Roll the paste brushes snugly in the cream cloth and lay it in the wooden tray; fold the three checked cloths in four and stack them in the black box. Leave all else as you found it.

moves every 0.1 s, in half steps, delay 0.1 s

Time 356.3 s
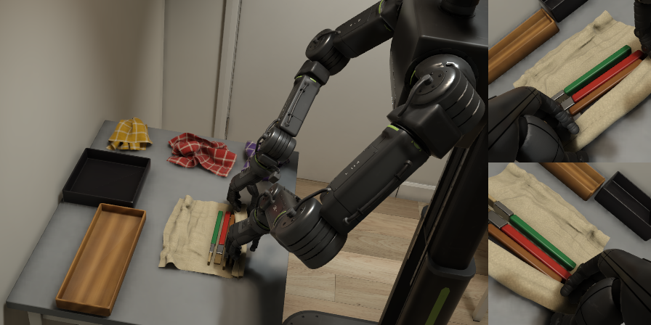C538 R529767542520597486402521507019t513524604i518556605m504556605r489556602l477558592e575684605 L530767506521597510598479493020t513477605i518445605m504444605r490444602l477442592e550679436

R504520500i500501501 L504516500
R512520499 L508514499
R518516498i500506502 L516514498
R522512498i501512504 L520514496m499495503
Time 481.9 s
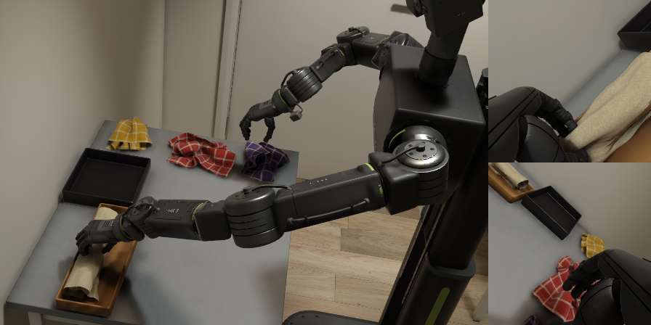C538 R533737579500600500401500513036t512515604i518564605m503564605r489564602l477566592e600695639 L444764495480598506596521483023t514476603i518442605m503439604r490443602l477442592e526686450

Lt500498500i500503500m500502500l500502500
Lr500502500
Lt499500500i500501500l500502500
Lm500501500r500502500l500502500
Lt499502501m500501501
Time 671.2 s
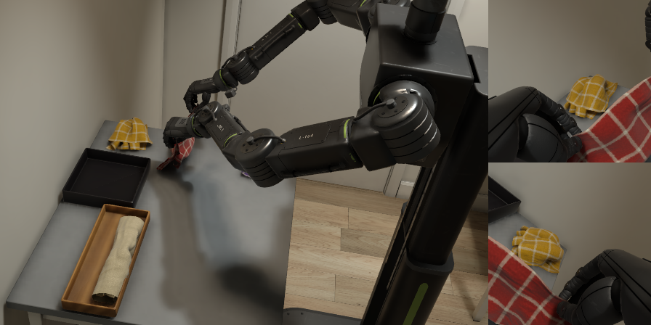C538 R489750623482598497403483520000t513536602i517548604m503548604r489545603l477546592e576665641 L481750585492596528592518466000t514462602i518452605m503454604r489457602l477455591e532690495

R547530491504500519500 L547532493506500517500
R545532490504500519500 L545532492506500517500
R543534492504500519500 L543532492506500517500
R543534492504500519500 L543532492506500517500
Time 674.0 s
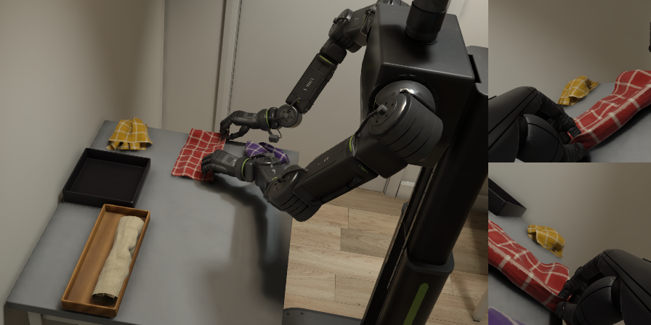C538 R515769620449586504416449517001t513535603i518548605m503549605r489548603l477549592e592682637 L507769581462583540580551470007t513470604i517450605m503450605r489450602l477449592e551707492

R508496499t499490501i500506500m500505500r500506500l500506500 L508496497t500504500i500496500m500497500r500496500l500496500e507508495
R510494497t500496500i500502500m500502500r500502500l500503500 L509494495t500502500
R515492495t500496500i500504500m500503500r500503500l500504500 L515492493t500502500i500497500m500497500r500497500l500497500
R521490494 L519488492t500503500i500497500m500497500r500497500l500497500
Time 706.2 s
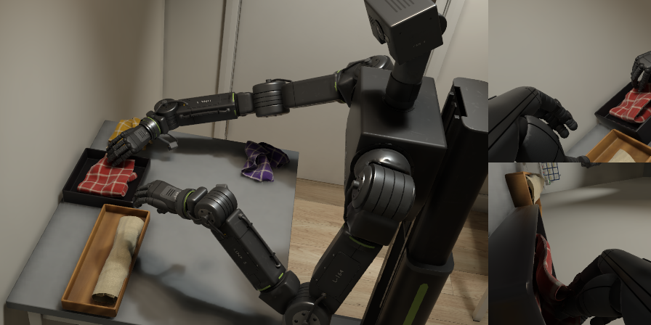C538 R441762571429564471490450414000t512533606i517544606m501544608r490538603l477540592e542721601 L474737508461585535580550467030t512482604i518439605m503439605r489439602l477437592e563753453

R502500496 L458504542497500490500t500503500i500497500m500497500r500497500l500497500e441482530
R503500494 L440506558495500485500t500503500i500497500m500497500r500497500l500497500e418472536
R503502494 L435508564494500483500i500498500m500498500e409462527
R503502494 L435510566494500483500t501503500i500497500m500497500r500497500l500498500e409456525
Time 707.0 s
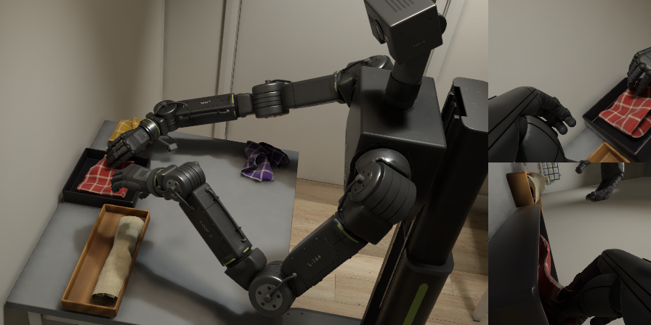C538 R440763570429564471490450414000t512533606i517544606m501544608r490538603l477540592e542721600 L460740522473591531586537465040t513487604i518434605m503434605r489434602l477432592e543743459

R503500494 L445522565496500483500t500502500i500498500m501498500r500498500l500498500e425434531
R503500492 L445526567495500485500e428428535
R503500492 L445528567493498485500t500502500i500498500m500498500r500498500l500498500e435428550
R503500492 L447532565493498485500
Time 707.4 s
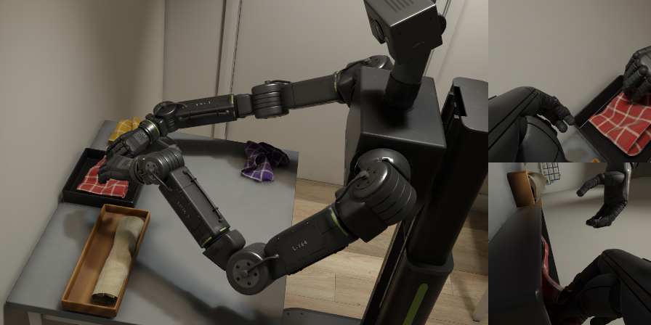C538 R440763569429564471490450414000t512533606i517544606m501544608r490538603l477540592e542721600 L450744533483595527590526464046t513490604i518431605m504431605r489431602l477429592e531733464

R505500494 L452534562494498483500t500502500i500498500m500498500r501498500
R505500494 L461536552495500485500i500499500
R504500496 L470536543495500485500r500499500
R504500496 L481536530
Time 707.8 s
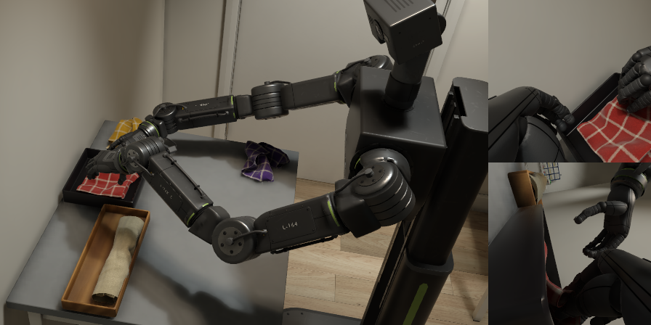C538 R440764568429564471490450414000t512533606i517544606m501544608r490538603l477540592e542721599 L442750543492597524592517464049t512492604i518430605m504429605r490429602l477428592e523724475

L490536521497500494500
L495538514498500498500e495482528
R504498498 L497536512e494482520
R502500498 L497538508e493482513
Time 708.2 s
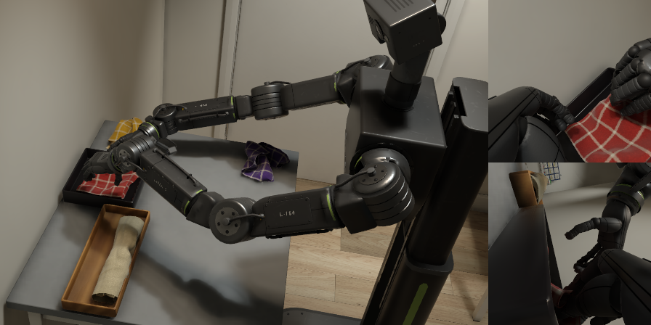C538 R440764568429564471490450414000t512533606i517544606m501544608r490538603l477540592e541721599 L439755547496597522592512464050t512492604i518430605m504429605r489429602l477428592e522719482

L497538506e493480513
L500538502e493482511
L500534500e495484514
L502524498
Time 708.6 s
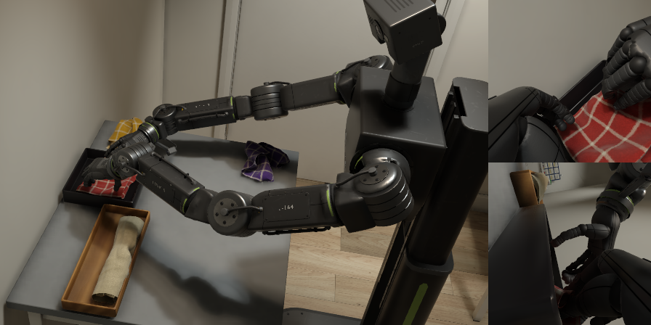C538 R440764568429564471490450414000t512533606i517544606m501544608r490538603l477540592e541721598 L438762549496597522592512464050t512492604i518430605m504429605r489429602l477428592e520717484

L502512498
hold
hold
hold
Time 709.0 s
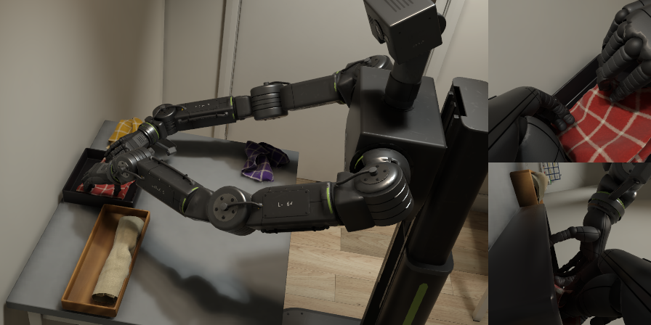C538 R440764568429564471490450414000t512533606i517544606m501544608r490538603l477540592e541721598 L438766549496597522592512464050t512492604i518430605m504429605r489429602l477428592e520716484

hold
hold
R506496497
hold
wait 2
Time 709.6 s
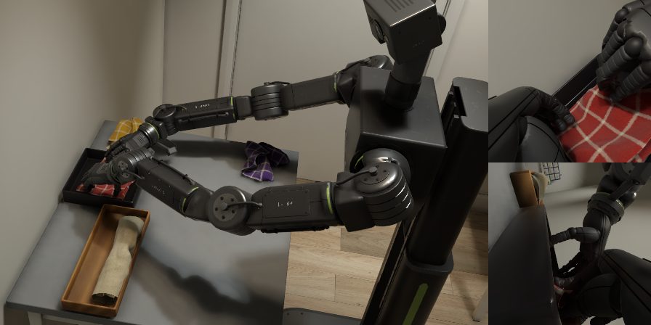C538 R440764568429564471490450414000t512533606i517544606m501544608r490538603l477540592e541721599 L438766549496597522592512464050t512492604i518430605m504429605r489429602l477428592e520716484

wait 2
L504500498
L504502500
L504504500
L502506500
L502506500
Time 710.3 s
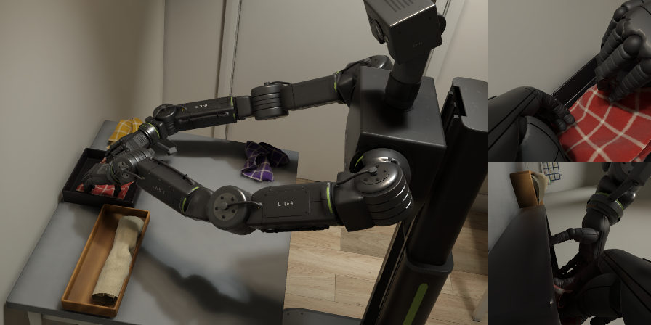C538 R440764568429564471490450414000t512533606i517544606m501544608r490538603l477540592e542722599 L438767549496597522592512464050t512492604i518430605m504429605r489429602l477428592e520716485

L504506498
L504506498
L504504498
L504504500
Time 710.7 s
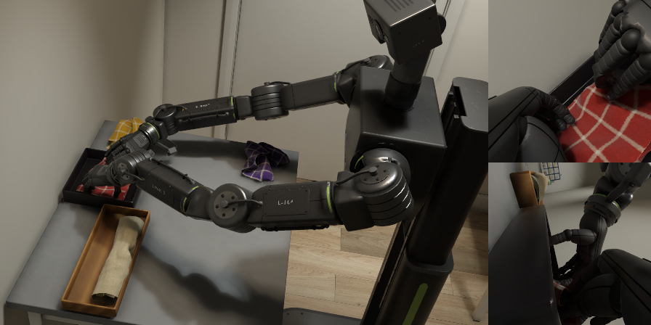C538 R440764568429564471490450414000t512533606i517544606m501544608r490538603l477540592e542722599 L438768549496597522592512464050t512492604i518430605m504429605r489429602l477428592e521716486

L504504500
L504506500
hold
hold
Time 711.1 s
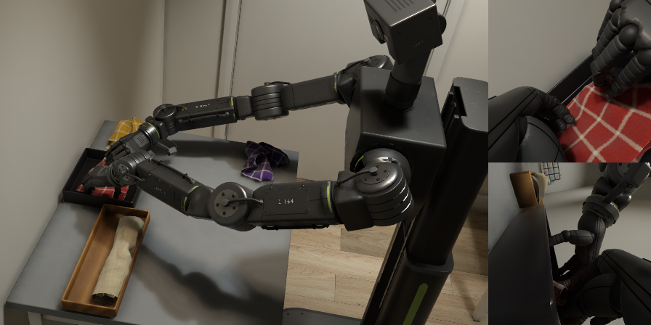C538 R440764568429564471490450414000t512533606i517544606m501544608r490538603l477540592e542722599 L438769549496597522592512464050t512492604i518430605m504429605r489429602l477428592e521715487

hold
Lt501500501
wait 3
Lt502500500
Rt503522492i499488495m503492496r499502500l500502500
Rt502509497i500497498m502499497r499507500l500505500
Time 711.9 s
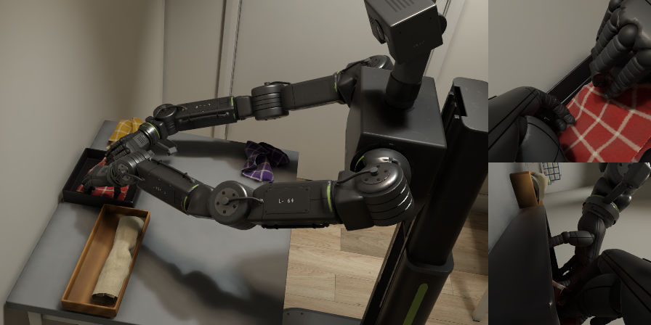C538 R440764568429564471490450414000t512533606i517544606m501544608r490538603l477540592e541722599 L438769550496598522592512464050t512492605i518430605m504429605r489429602l477428592e521715488

Rt501499498i500503499m501503498r500505499l500508500
Rt501497498i501503499m501503498r500507500
Ri500503499r500505500l500504500
Rl500503500
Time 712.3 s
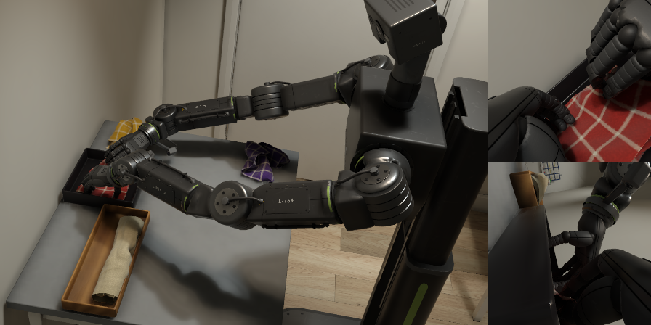C538 R440764568429564471490450414001t513533605i518546605m503547606r489544602l477547592e541722599 L438769550496598522592512464050t513492605i518430605m504429605r489429602l477428592e521715488

Rt500499500i500501500
Rt500498501i500502501m500502500r500503500l500503500
hold
R504496498t500497500i500503500m500503500r500504500l500504500
Rt500497500m500503500 Lt501501499
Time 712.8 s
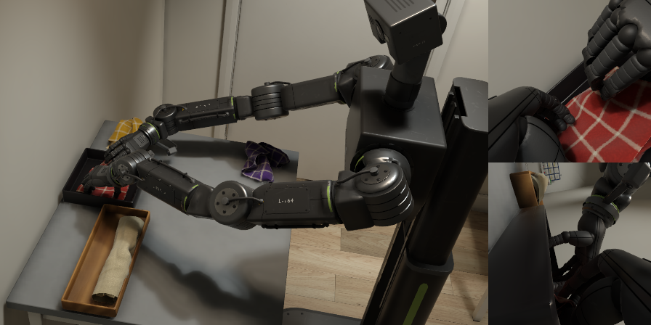C538 R440764568429564471490450414008t513529605i518550606m504549605r489550602l477551592e541722599 L438769550496598522592512464050t513492605i518430605m504429605r489429602l477428592e521715488

R504496498
hold
Rt500498500i500502500m500502500r500502500l500502500
R502496498t500498500i500503500
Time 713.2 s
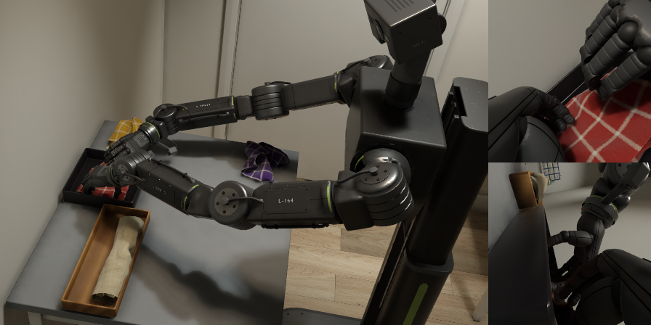C538 R440764568429564471490450414013t513526605i518552605m504552605r489552602l477554592e542722599 L438769550496598522592512464051t513493604i518430605m504429605r489429602l477428592e521715488

R502494498r500502500l500502500 Lt501500501
Rt500497500i500503500m500503500r500503500l500503500
R504494500
R504494502t500497500i500502500m500503500r500503500l500503500
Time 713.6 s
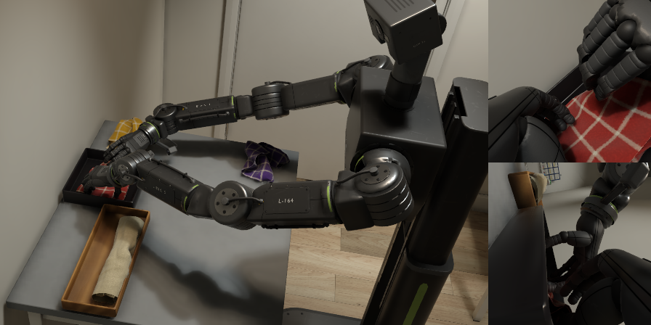C538 R440764568429564471490450414019t513524605i518555605m504555605r489556602l476557592e542722599 L438769550496598522592512464050t513492604i518430605m504429605r489429602l477428592e521715488

R506492505i500502500
R507492509
R509490513t500499500m500501500r500501500l500501500
R510490517t500499500i500501500
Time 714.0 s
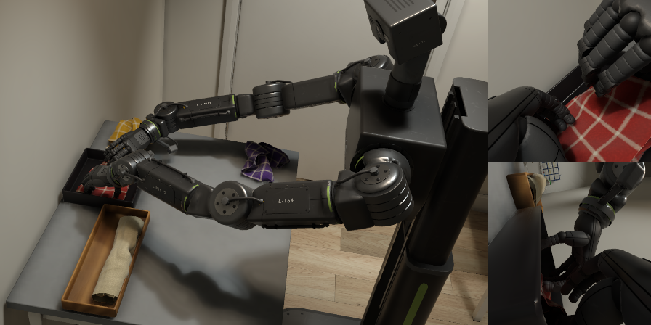C538 R441763569429564471490450414023t512522605i518558605m504557605r489558602l476560592e542722601 L438769550496598522592512464050t513492604i518430605m504429605r489429602l477428592e521715488

R510488521t500498500i500501500m500501500r500501500l500501500 Lt501500500
R512486523
R514484523i500501500m500501500r500501500l500501500
R516478524504500498500
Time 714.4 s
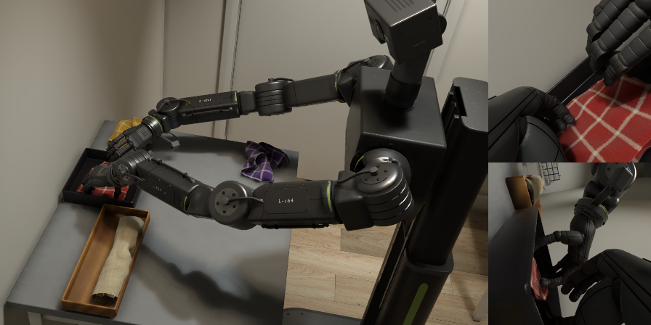C538 R442761572429564471490450414026t512520605i518559605m504558605r489559602l476560592e544721604 L438769550496598522592512464050t513492604i518430605m504429605r489429602l477428592e521715488

R518472524508500499500t500499500i500501500m500501500r500501500l501501500
R522462524510500499500
R528454525512500499500i500501500m500501500r500501500l500501500
R534448525512500499500 Lt501500501
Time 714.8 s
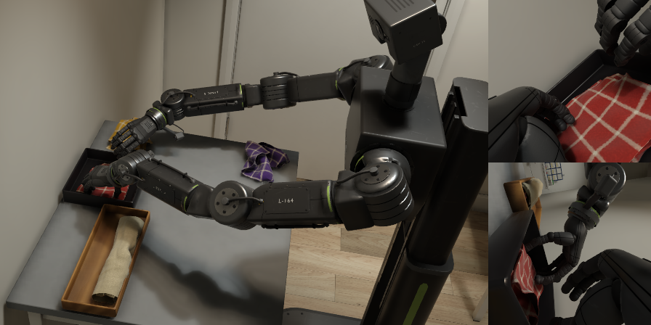C538 R445757576429566474489454412027t512519605i518560605m504559605r489560602l477561592e547720610 L438769550496598522592512464050t513492604i518430605m504429605r489429602l477428592e521715488

R538444526512500499500t500499500l500501500
R542446524514500497500
R546446525516500498500m500501500r500501500 Lt501500500
R554448523518500498500 Lt501501500i500501500r500502500l500501500
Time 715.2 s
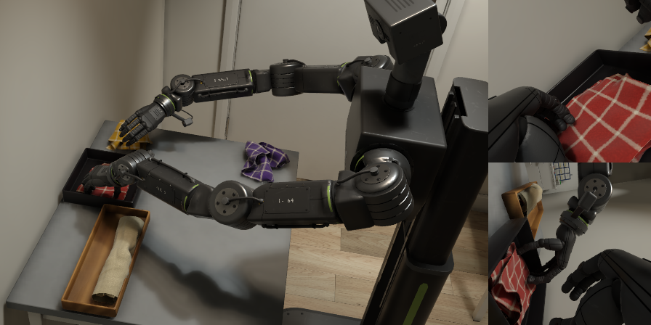C538 R450749581430568479489461409029t512518605i518560605m504560605r489561602l477562592e553715621 L438769550496598522592512464050t513492605i518430605m504429605r489429602l477428592e521715488

R562448526518500498500i500501500l500501500 Lt500496500i500503500m500502500r500506500l500506500
R568448525518500498500 Lt500491499i500506500m500503500r500506500
R568450525516498498500 Lt501490499i500506500m500503500
R553464517512498497500 L502504496i500505500m500504500r500505500l500504500
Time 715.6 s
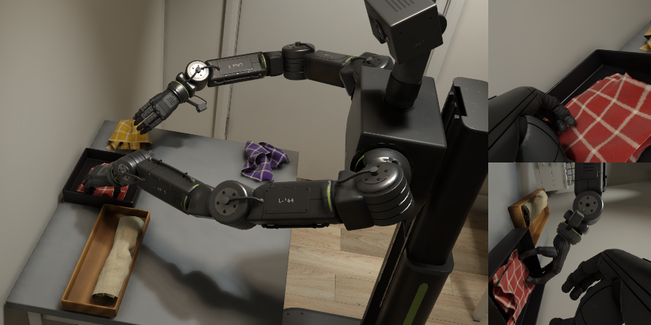C538 R460741585430570487488470405030t512518605i518561605m504561605r489561602l477563592e561707632 L438769550496598522592512464042t513487605i518434605m504431605r489434602l477433592e521715488

Li500504500m500505500r500506500l500505500
R514490501 Lt499499500r500506500l500506500
Lt499500500i500502500m500504500r500505500l500505500
hold
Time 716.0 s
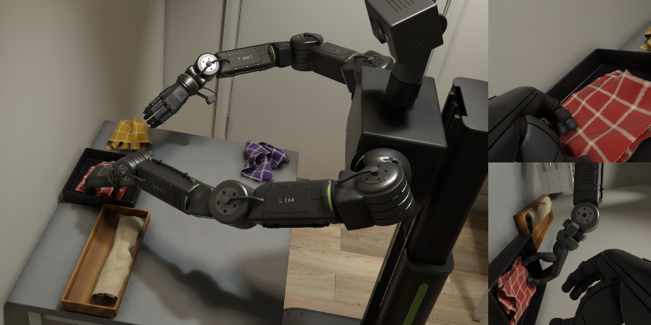C538 R465737587431572489488474404030t512518605i518561605m504561605r489561602l477563592e566702637 L438769550496598522592512464033t514483604i518438605m504436605r489441602l477439592e521715488

Li500501500r500503500l500502500
Ll499502500
Li500501500m500501500
R498500498
Lr500501500l500501500
hold
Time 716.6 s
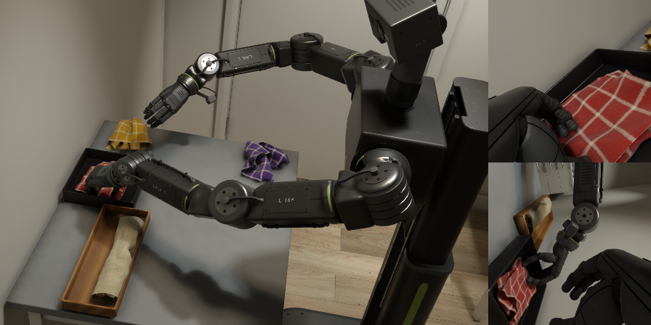C538 R465737587431572489488474404030t512518605i518561605m504561605r489561602l477563592e566701637 L438769550496598522592512464031t514483604i518440605m504439605r489444602l477442592e521715488

hold
R500498498
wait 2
L502490496m500501500
L504482496
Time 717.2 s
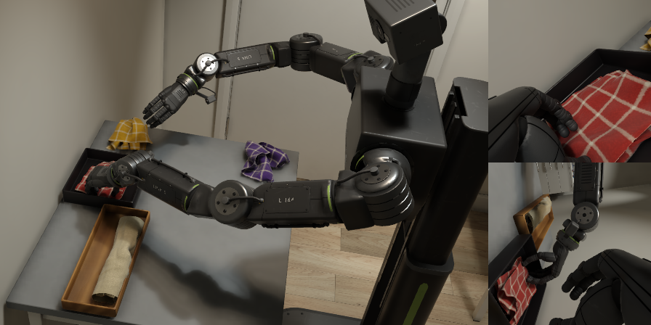C538 R464737587431572489488474404030t512518605i518561605m504561605r489561602l477563592e565702636 L438769550496598522592512464031t514483604i518440605m504439605r489445602l477443592e521715488

L505474494l500501500e492496479
L507468495e491494473
L509460491502500504500t500502500i500498500m500498500r500497500l500497500
L516454485503500506500r500494500l500494500
